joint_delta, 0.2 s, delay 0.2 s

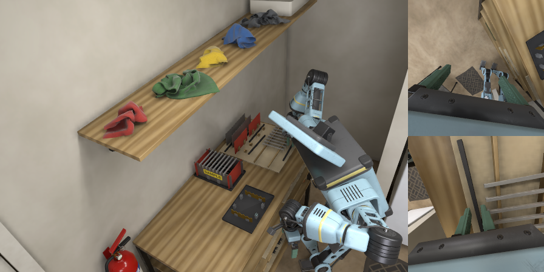R joints 53 141 -98 138 -82 21 -65, 67 -517 871, 4 5 -100, 79 -62 0, 23. L joints 8 122 32 127 121 -81 48, 365 318 1084, 0 0 -100, 0 -100 0, 110. Torso joints 420. Base. Camera 643 1025 2275, 0 -79 -62, -98 11 -14

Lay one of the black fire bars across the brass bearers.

R459445506503270482742500 L499499500500500500499500 B500500500
